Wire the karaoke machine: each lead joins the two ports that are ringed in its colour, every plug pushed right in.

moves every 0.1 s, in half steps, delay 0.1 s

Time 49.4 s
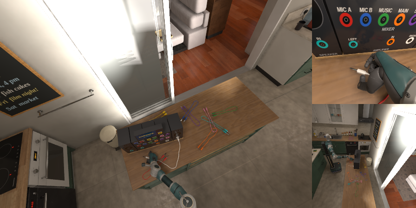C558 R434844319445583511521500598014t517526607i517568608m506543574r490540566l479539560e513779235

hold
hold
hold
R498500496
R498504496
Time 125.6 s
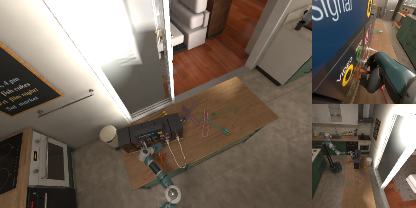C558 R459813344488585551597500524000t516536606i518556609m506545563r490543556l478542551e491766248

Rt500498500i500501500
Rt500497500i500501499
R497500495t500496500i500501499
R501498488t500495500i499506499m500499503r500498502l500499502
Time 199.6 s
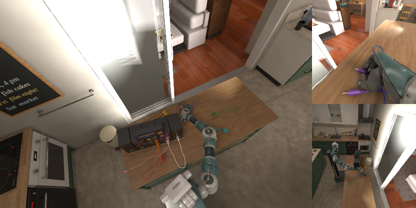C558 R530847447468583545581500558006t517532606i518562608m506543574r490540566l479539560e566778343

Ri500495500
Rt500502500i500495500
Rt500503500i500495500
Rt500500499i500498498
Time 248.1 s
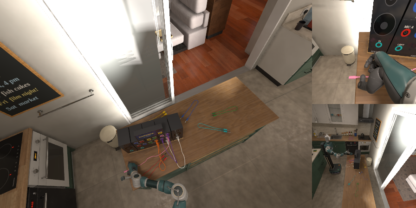C558 R394831293444583496492500600013t517527606i517566608m506543574r490540566l479539559e502775250

R494504496500496496500
R487508496503492487500
R479512493504488480500
R472514489504486473500
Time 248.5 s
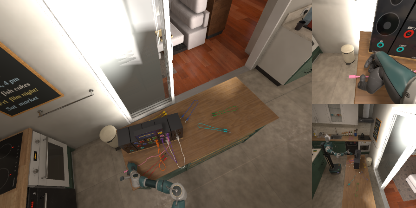C558 R392833293449586495488499599013t517527606i517566608m506543574r490540566l479539559e500774250

R470518488505484470500
R468520489507484470500
R470520490505484470500
R470520490506486472500
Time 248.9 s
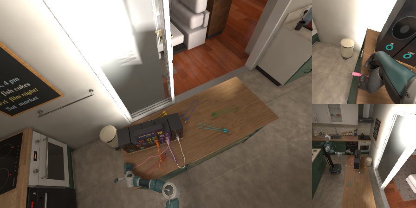C558 R387838291468595493477499597013t517527606i517566608m506543574r490540566l479539559e489770252

R476524492506488477500
R483530493504490482500
R493528495
R497522495
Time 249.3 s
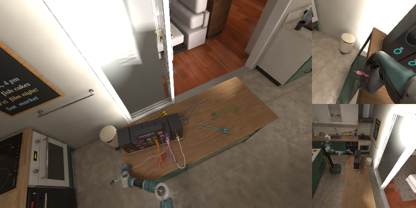C558 R383843290483598494469500595013t517527606i517566608m506543574r490540566l479539559e478770251

R501512497
hold
hold
hold
R502504499
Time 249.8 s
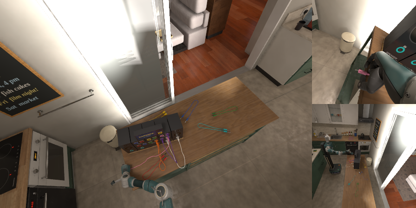C558 R384845290483598494469500595013t517527606i517566608m506543574r490540566l479539559e477771251

R504510500
R504514500
R504512500
R504508498
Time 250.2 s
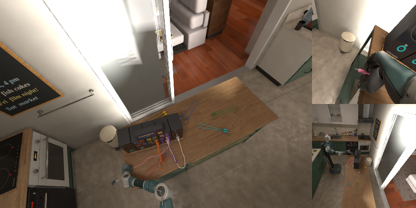C558 R384848290483598494469500595013t517527606i517566608m506543574r490540566l479539559e477772251

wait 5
R499500498
hold
hold
hold
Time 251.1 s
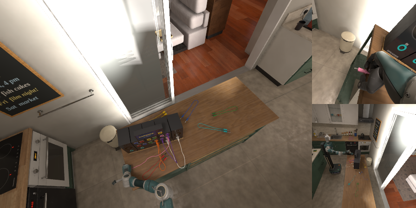C558 R385849291483598494469500595013t517527606i517566608m506543574r490540566l479539559e478773251

R498500496t501505500i501495500
R498502496
Ri500495500
Ri500495500
Rt500501500i501495500
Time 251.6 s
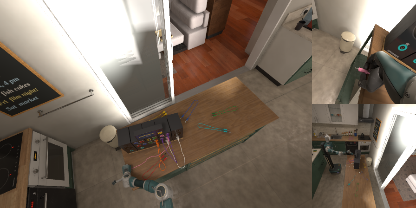C558 R385849290483598494469500595005t518532606i518561608m506543574r490540566l479539559e477773250

Rt500502500i501495500
Rt500503500i501495500
Rt499500500i500499500
Rt500502498i500497497m500500499r500500499l500501499
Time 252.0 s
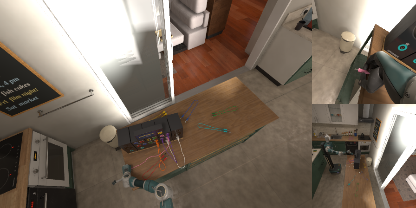C558 R385849290483598494469500595002t518533607i519557609m506543574r490540566l479539559e477773250

Rt501506496i501494495m500500497r500500497l500500498
Rt501509496i501492495l501500497
Rm500500497r500500497l501501497
R501494497t501512494i502489493m500500497r500500497l501501497
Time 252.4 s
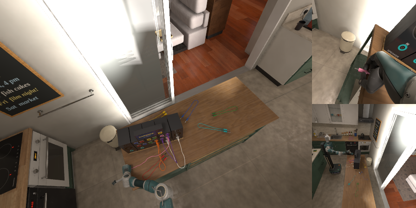C558 R385849290483598494469500595000t518534605i519556607m507543571r490540563l479539557e477773250

R501488497i502488493m500500497r500500497
R501478497t502514493i502486493m500500497r500500497l500500498e502480504
R504468500502504499500t502511494i499489494m500500497r500500497l500500498e506478504
R517458507503512501500t502507497i499493497m500500497l500500498e518480504
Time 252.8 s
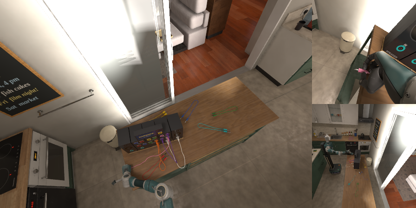C558 R385846290483598494469500595000t517535606i520555607m507543567r490540559l479540554e478771251

R535454512505520502500t501506497i501494497m500500497r500501498l500501498e528478506
R553452520509528504500
R562450525511534504500m500501498
R567450527511538504500r499501499l500501499
